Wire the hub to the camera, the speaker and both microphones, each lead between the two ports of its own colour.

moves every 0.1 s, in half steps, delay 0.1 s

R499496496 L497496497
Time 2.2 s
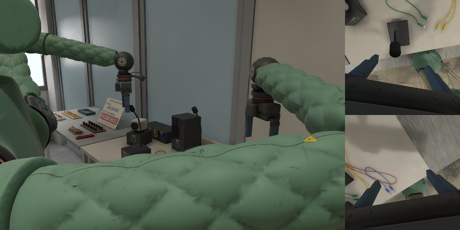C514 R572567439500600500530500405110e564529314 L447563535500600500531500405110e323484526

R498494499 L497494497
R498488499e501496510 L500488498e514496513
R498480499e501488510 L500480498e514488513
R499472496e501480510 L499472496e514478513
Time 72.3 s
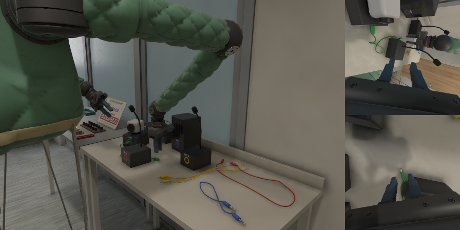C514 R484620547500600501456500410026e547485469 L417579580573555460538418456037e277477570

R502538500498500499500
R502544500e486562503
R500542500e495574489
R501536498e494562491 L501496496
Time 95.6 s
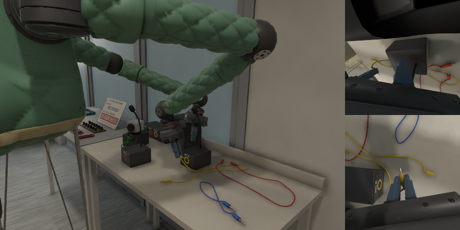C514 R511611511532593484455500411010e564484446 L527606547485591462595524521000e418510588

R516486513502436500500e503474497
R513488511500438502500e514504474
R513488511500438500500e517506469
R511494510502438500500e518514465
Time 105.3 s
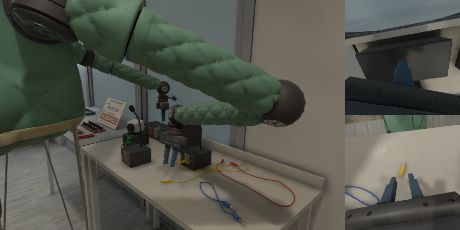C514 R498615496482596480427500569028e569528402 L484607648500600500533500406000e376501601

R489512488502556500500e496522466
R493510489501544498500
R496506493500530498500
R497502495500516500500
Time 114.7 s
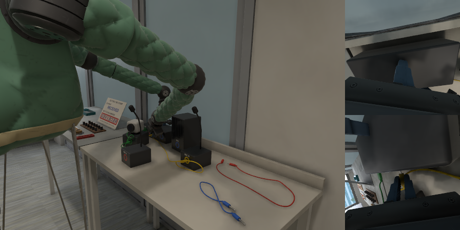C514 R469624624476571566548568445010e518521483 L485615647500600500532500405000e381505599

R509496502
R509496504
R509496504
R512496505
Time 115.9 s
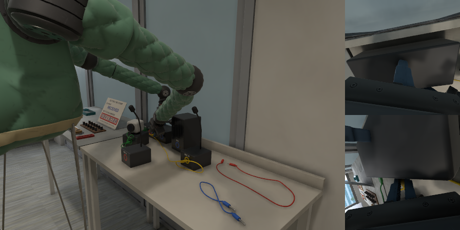C514 R471624625475571566548568445010e517522484 L485615647500600500532500405000e381506599

hold
hold
R499496494
R501496496500500500519
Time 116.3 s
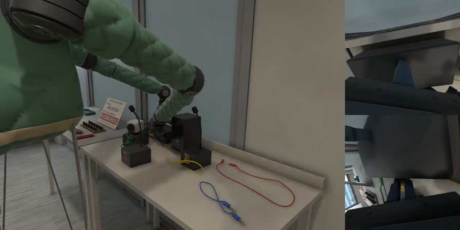C514 R471624625476571566548568445010e517523483 L485615647500600500532500405000e381505599

hold
hold
hold
hold
hold
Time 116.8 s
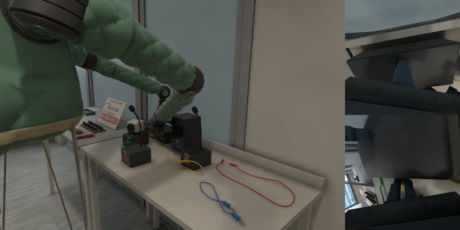C514 R471624625475571566548568445010e517523483 L485615647500600500532500405000e381505599

hold
hold
R499492494 L499522496
R503476487 L499504496
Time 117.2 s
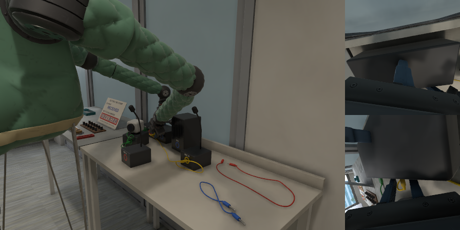C514 R471624625475571566548568445029e517523483 L485615647500600500532500405000e381505599

R509460477500502500500 L500480494500502500500
R508452467499510496500e533478485 L503460487500504500500e507486502
R504448460497516495500 L506442476500506500500
R502452450494520493500 L508438465500510500500
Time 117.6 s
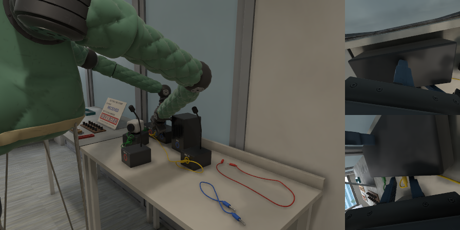C514 R473618623479572566547567443029e524518480 L486612647500600500531500405000e379503600

R510450427489534490500 L517438446500518500500
R522446406484548487500 L528438425500528500500
R535448392482556488500 L540438415500534500500e531484500
R541456386481558488500 L545438418500536500500e535482499
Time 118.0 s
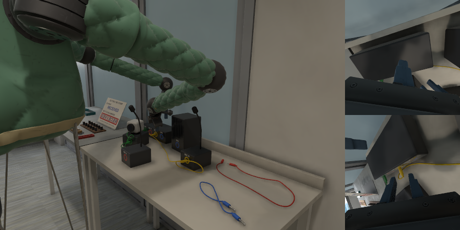C514 R476607608500577564535560428029e536517471 L490599636500600500517500401000e376497601

R546466379479556491500 L550434419500538500500e539482498
R551474374477554491500 L550434419498540500500e543482497
R552484371478552493500 L550436419498542500500e548484496
R553490369479550497500 L553440416500546500500e556486494
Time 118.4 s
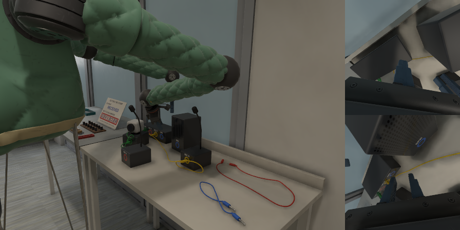C514 R486598583529584546504547412029e545513463 L501585619500600500489500401000e380490602

R553496369479548499500 L555454414500546500500
R555502368479546499500 L553474416500544500500
R555508368480544501500 L543488433500536500500
R556512370480542503500 L528496456500524500500
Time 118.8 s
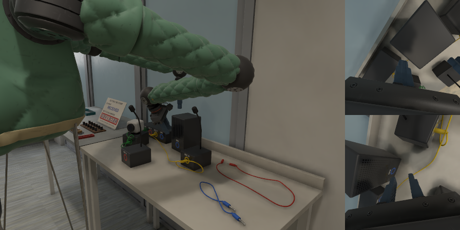C514 R498597556543588521473534410029e554513452 L512576601500600500456500410000e389487601

R554514371481540505500 L513498476500512500500
R551516374481538507500 L502498491
R551518376483536506500
R552520373485534506500
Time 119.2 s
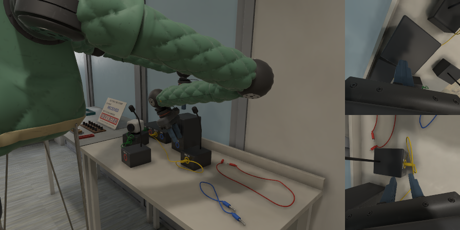C514 R510599529542591497446522419029e563516435 L516576596500600500446500416000e393487600

R553520375487532507500
R553520375487530507500
R552518380489526507500
R554518381489524507500
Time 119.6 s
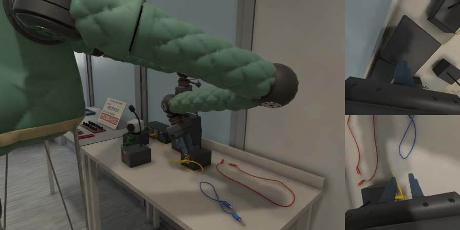C514 R522603502535591479427513433029e570518413 L516576595500600500446500416000e393487600

R556518380491522506500
R557518382493520506500 L500496498
R559516384495516505500
R560516386495514505500e510478392
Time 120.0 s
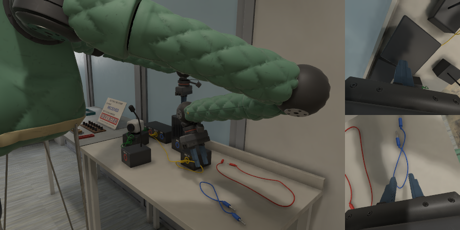C514 R534607477526591468417505445029e575518388 L516576596500600500446500416000e393487600

R561516390497512503500
R561518390497510503500
R557522391497506503500
R552526396498504500500
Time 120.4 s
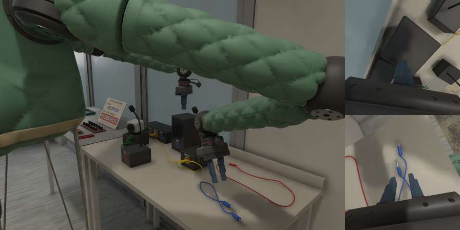C514 R548611453520591464412501453029e576513362 L516576595500600500446500416000e393487600

R537528416
R517528446500502500500
R506518474
hold
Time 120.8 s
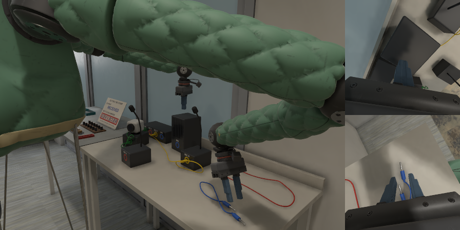C514 R557618435519591463411500455029e574510346 L516575595500600500446500416000e393488600

hold
hold
R498496499
hold
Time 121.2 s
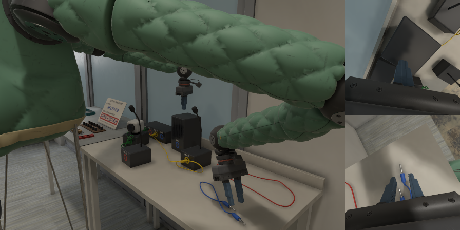C514 R557619434519591463411500455029e573511345 L517576595500600500446500416000e393488600

L496498499
R496496501 L494498501
hold
hold
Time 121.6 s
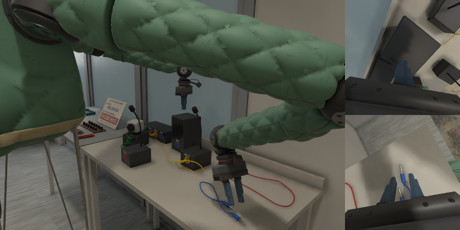C514 R557619434519591463411500455029e573510345 L516576595500600500446500416000e393488600

hold
R500518500e504506524
R502538501498498500500e503516530
R502544501 Le516502496
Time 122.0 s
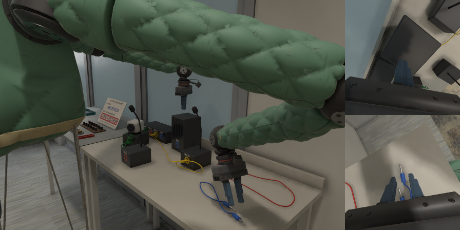C514 R557622434519591463411500455029e574511347 L516576596500600500446500416000e393488600

R500544500
R498536500
R498526500
R498514499
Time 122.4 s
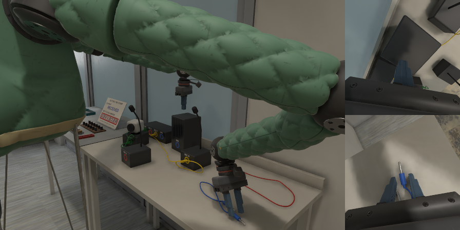C514 R558630434519591462411499454029e573515349 L516576596500600500446500416000e393487600

R498506499
hold
R498498500500500500471
hold
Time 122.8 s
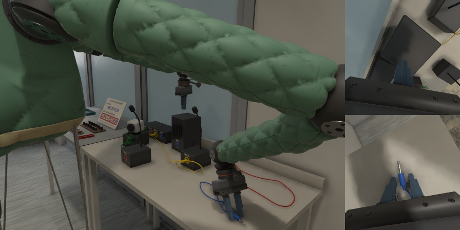C514 R558632434519591462411500454029e573516350 L516576596500600500446500416000e393487600

hold
hold
hold
hold
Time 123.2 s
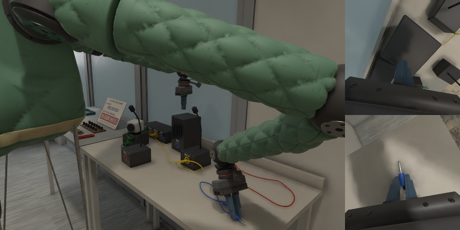C514 R558632434519590462411500454012e573516350 L516576596500600500446500416000e393487600

hold
hold
R497468505
R493436514500498500500
R482420544500492500500
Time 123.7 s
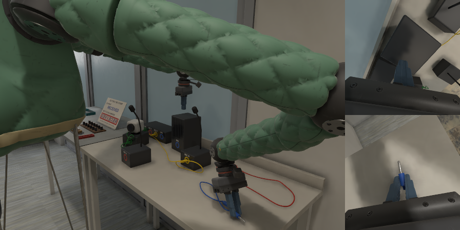C514 R558628435519591462411500454012e573515350 L516576596500600500446500416000e393487600

R467422574498488500500
R454426596499484502500e518494595
R449438602499482502500
R441450602497482503500
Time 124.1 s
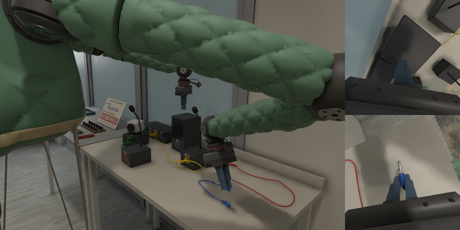C514 R549611454522591464417498444012e577512365 L516576596500600500446500416000e393487600

R435456603497480503500
R433462602499476502500
R433466602499474502500
R433470602497474503500
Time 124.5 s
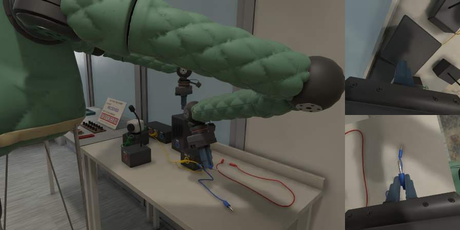C514 R537604474526590466426495433012e577513383 L516576596500600500446500416000e393487600

R433474604497472505500e480500631
R436474607497468505500
R443472607497466503500
R443474609495464503500
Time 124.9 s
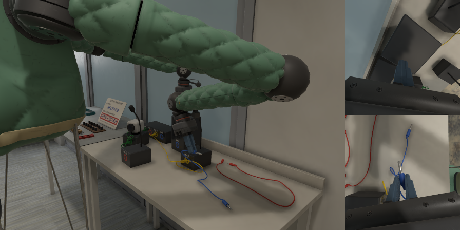C514 R521598501531590470447490416012e571512417 L516576596500600500446500416000e393487600

R447474608495462503500
R448474612495462503500
R449476610497462503500
R448478614497462503500
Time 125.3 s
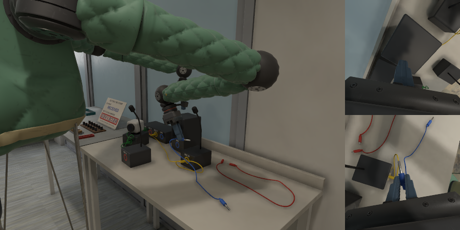C514 R511593523536590474469485406012e564510435 L516576596500600500446500416000e393487600

R452484613494462501500
R453492615494456500500
R457500614494452500500
R464514602492446500500
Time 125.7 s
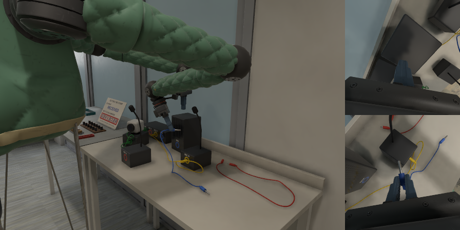C514 R500591548543589482500480402012e551505459 L516576596500600500446500416000e393487600

R473528589492440500500
R483542572493438498500
R492548551493442498500e459516535
R497540530495456497500
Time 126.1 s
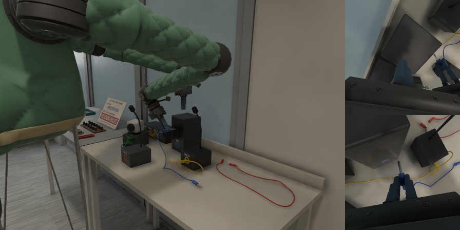C514 R494599567548587496540473413012e538502474 L516576596500600500446500416000e393486600

R500530516495468497500
R501514506498482499500
hold
hold
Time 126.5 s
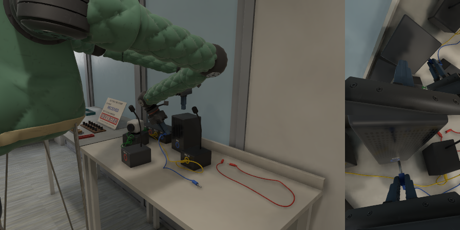C514 R494604571550587503557470424012e535503476 L516576596500600500446500416000e393487600

hold
hold
hold
R501498496
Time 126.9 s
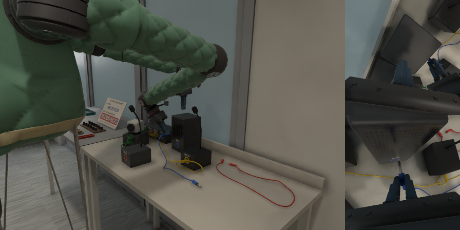C514 R494604571550587503557470423012e535504476 L516576596500600500446500416000e393487600

hold
hold
hold
R504516499 L501510496
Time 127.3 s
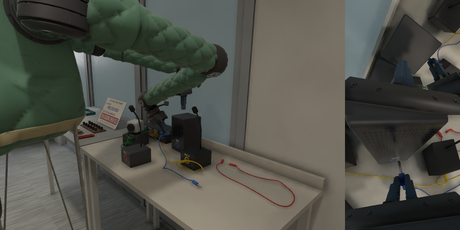C514 R495605571550587503557470423012e535504476 L516576596500600500446500416000e393487600

R509538502502500500500 L501524496
R511550501 L501528496
R511550503 L501522496
R509548502 L501514496
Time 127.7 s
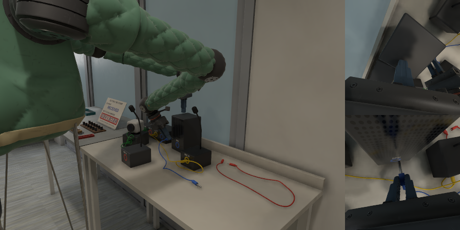C514 R497613572550587503557470423012e534508476 L516581596500600500446500416000e394489600

R509540502 L501506496
R504532501 L499502496
R502524500 L499504496
R501512498 L500504498
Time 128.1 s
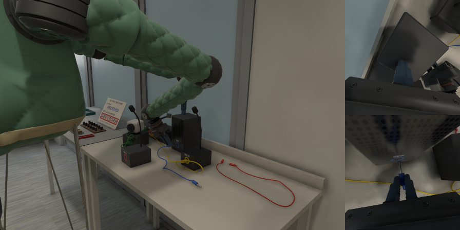C514 R498623573550587503557470423012e531513477 L516583596500600500446500416000e394491600

L500508498
L499518496
R500498498 L499526496e519518493
hold
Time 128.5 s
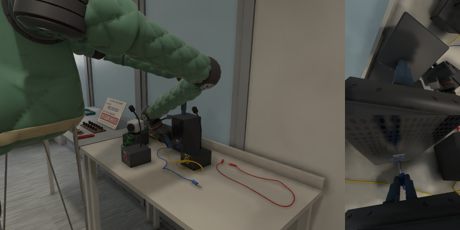C514 R498624573550586504557470423012e530514477 L516583596500600500446500416000e395491600

L497528497
hold
hold
hold
hold
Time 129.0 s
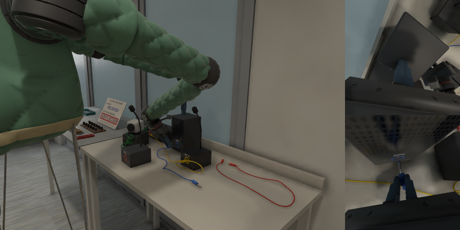C514 R498624573550587503557470423012e530515477 L516583596500600500446500416000e395491599

R502496500 L497528497500500500500
hold
R500496500
hold
hold
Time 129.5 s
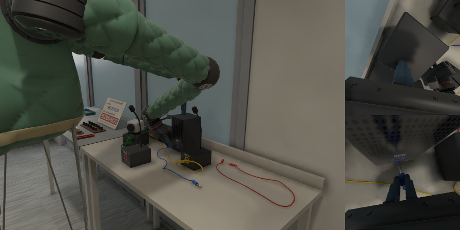C514 R498624573550587503557470423012e530515477 L516583596500600500446500416000e395491599

hold
R501498498500502502500
R503498497
R506498499
R507498502
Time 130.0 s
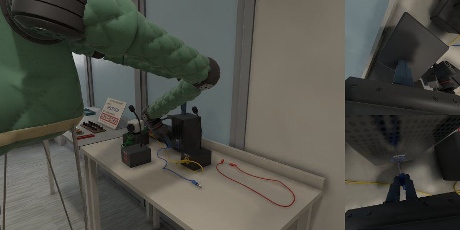C514 R499624573549587503556471423012e530515477 L516583596500600500446500416000e395491599

R509498504
R509496504
R510496506
R512498505 L497528495
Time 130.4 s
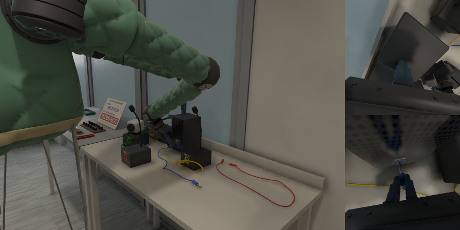C514 R500624574549587503557471423012e530515477 L516583596500600500446500416000e395491599

R509498504
R509498504
R511498503
R514498505
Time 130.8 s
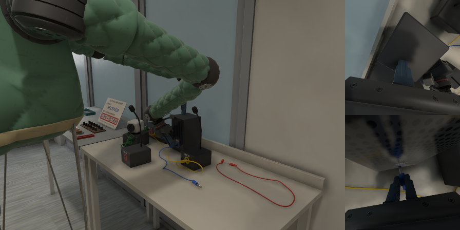C514 R502624576549587503556471423012e530515477 L516583596500600500446500416000e395491599

R514498505
R514498505
R514498507
R517498508
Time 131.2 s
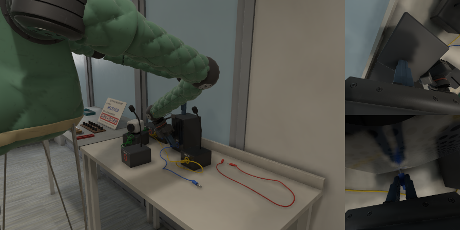C514 R503624576549587503556471423012e530515477 L516583596500600500446500416000e396491599

R519498510
R524498513
R524498513
R521498511
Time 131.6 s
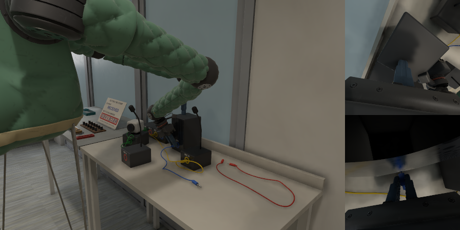C514 R505624578548588502556471423012e529515478 L516583596500600500446500416000e396491599

R519498510
hold
R501498498500500500500 L500498498
R501498498501500498500
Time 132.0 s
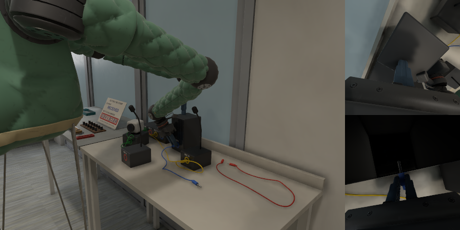C514 R505624578548587502556471423012e529515478 L516583596500600500446500416000e396491599

hold
hold
hold
hold
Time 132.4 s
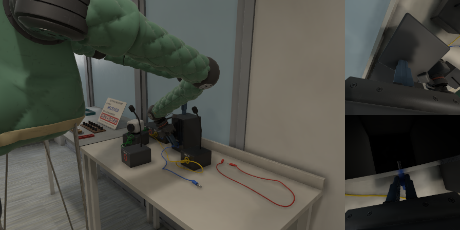C514 R505624578549587502556470423012e529514478 L517583596500600500446500416000e395491600

R501498496504498499500 L499498494
R499498494
hold
hold
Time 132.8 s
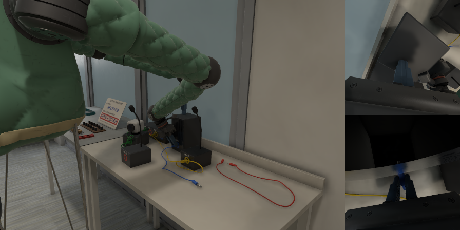C514 R505624578549587504557471423012e530514477 L517583596500600500446500416000e395490600

R499496496
R501496496500502500518
hold
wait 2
R498494499 L500494498
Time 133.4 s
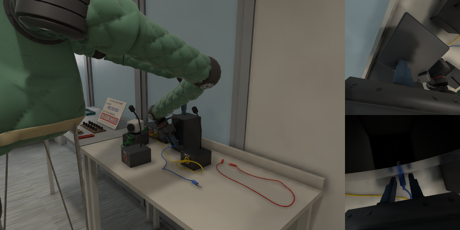C514 R506624578549587504556471422030e530514477 L516583596500600500446500416000e395490600

R493476504 L494470501500498500500
R486456503500502500500 L486448512500492500500
R482444486502512500500 L468462543500474500500e481492505
R479446460504526501500 L449494575500456500500e470504505
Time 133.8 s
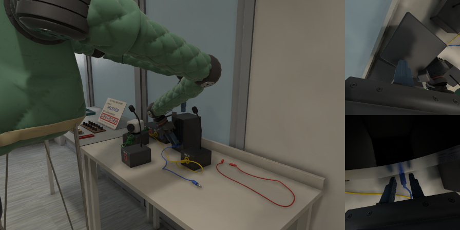C514 R504619579549587503556471422030e530511478 L515578597500600500449500414000e392488600

R483452434509542502500 L444530588500448500500e474522503
R493454415511552501500 L448556587500446500500e481536499
R508458403511558501500 L454574578500446500500e493544496
R522458400511558501500 L457580573502446501500
